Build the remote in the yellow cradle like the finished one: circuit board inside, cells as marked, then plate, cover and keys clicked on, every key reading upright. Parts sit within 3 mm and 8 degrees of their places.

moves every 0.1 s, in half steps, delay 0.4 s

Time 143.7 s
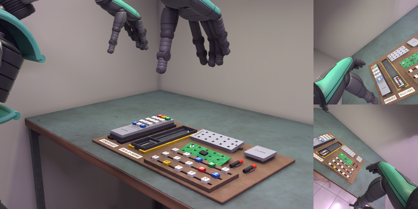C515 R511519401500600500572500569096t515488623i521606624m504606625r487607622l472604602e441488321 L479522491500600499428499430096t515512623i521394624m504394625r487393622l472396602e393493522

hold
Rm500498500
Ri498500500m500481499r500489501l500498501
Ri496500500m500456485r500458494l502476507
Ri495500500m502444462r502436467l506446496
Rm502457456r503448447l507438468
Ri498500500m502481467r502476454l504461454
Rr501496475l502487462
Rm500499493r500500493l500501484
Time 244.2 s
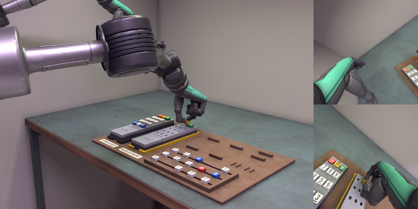C515 R522580504500600501574499567003t517533607i518558608m507545565r490542557l478541552e486513406 L472522548500600499428499430096t515512623i521394624m504394625r487393622l472396602e375501519

R500498500t501502499
R500496500
hold
hold
R499498498
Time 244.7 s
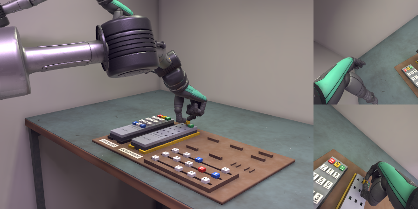C515 R522580504500600500574499567003t517533607i518558608m507545565r490542557l478541552e486513406 L472522548500600499428499430096t515512623i521394624m504394625r487393622l472396602e375501519

hold
hold
R498498504
R498498507
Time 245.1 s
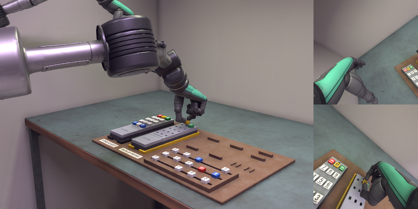C515 R522580504500600500574500567003t518532608i519557608m507545565r490542557l478541552e486513406 L472522548500600499428499430096t515512623i521394624m504394625r487393622l472396602e375501519

R498502507
R498506504
R498506501
hold
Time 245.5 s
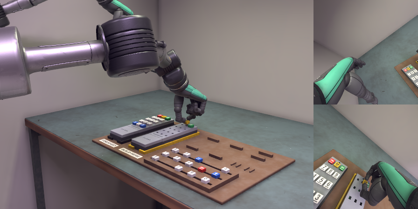C515 R522580504500600500574500567003t518532608i519557608m507545565r490542557l478541552e486513406 L472522548500600499428499430096t515512623i521394624m504394625r487393622l472396602e375501519

hold
R499502498i501496498
R500504500t500501499i500499499
R500504500t500499500i500501500
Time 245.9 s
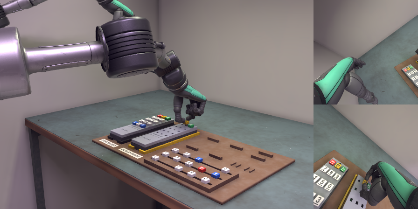C515 R522581505500600500574500567003t518532608i519557608m507545565r490542557l478541552e485514407 L472522548500600499428499430096t515512623i521394624m504394625r487393622l472396602e375501519

Rt500498500
R498496497t500497500i500502500
R497494492t500496500i499506500m500499503r500500502l500500502
R492494483t500499500m500499505r500499504l500499504e506484485
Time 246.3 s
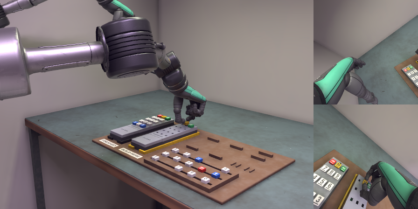C515 R522582505500600500574500567003t518532607i519557608m507545565r490542557l478541552e485514407 L472522548500600499428499430096t515512623i521394624m504394625r487393622l472396602e375501519

R489500476t499501499m500499507l500499503
R491510482t500502499m500500506r500497504
R497522492r500498503l500500502
R499530498r500499503
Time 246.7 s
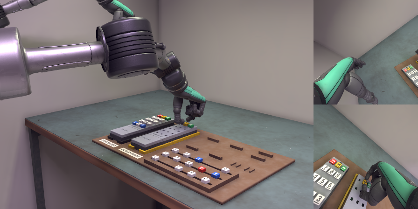C515 R521581504500600500574500567009t518529607i518561608m507544566r490542558l478541553e486513405 L472522548500600499428499430096t515512623i521394624m504394625r487393622l472396602e375501519

R499536498
R498534497i499502503l501500502
R498532497i499503505r500501501
Ri499504506r500501501
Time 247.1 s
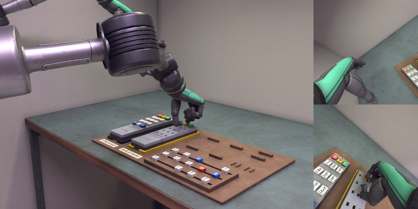C515 R520582502501600501574498567008t518530606i518562606m507544573r490539563l478540556e487513403 L472522548500600499428499430096t515512623i521394624m504394625r487393622l472396602e375501519

Rr500501501l500499501
R496526495t500496500i498510507
R496508495492500503500t499495500i497512508m499500501r500500501
R498490494i497513508
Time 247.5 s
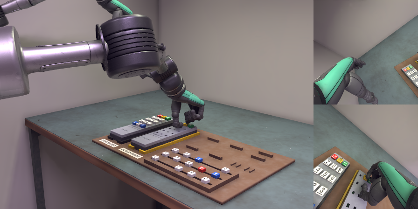C515 R520583502501600503574497567007t518531606i519561604m507544573r490540565l479540559e487513403 L472522548500600499428499430096t515512623i521394624m504394625r487393622l472396602e375501519

R503484478i497513507
R508486455i498511504
R509492424i499505501e519478427
R509494401i500498498
R507496390i501493496
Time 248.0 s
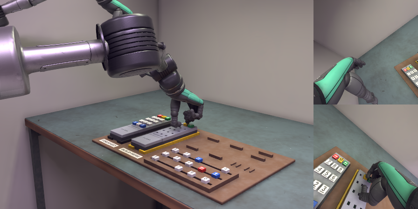C515 R520581501500600501574499567015t517526606i517569610m506544574r490540566l478539559e488512401 L472522548500600499428499430096t515512623i521394624m504394625r487393622l472396602e374501519

R509498389i501492496
R509500389i501495498
R509500389500502500500e493500391
R510500387
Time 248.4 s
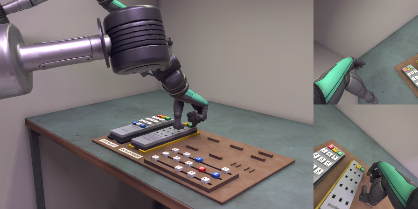C515 R521580484500600500574500567019t517525606i516575611m506544574r490540566l478539559e491509383 L472522548500600499428499430096t515512623i521394624m504394625r487393622l472396602e375501519

R510498387
R509500389
R508500394
R507510415
